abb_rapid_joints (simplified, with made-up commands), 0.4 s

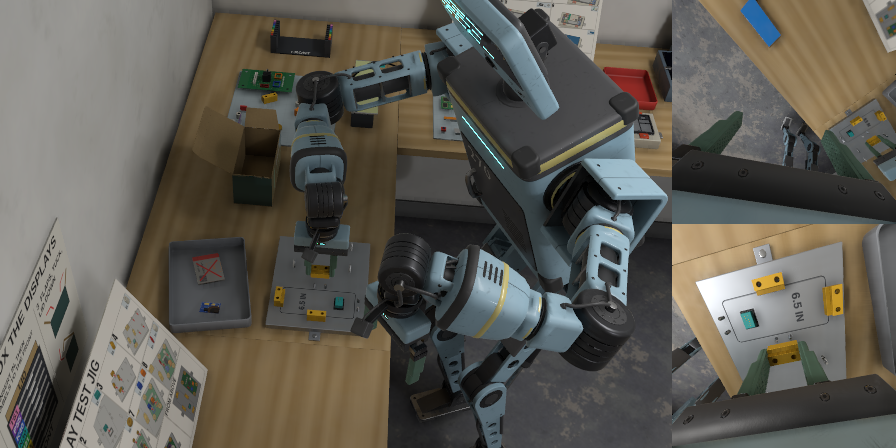R joints 100 17 -88 93 -102 89 12, 475 -32 72, -1 -1 -100, 90 -44 0, 39. L joints 129 55 -88 89 100 -106 46, 513 361 305, 0 0 -100, 17 -98 0, 110. Torso joints 446. Base. Camera 958 1077 1430, -30 -64 -71, -93 38 5
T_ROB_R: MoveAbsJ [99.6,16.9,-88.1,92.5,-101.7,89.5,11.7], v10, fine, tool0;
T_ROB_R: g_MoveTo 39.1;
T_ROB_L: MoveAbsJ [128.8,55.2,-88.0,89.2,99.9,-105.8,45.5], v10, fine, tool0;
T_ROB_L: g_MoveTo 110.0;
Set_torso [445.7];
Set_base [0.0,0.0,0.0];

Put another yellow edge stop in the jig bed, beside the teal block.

T_ROB_R: MoveAbsJ [98.1,16.1,-89.1,91.1,-103.4,87.8,11.4], v50, fine, tool0;
T_ROB_R: g_MoveTo 29.1;
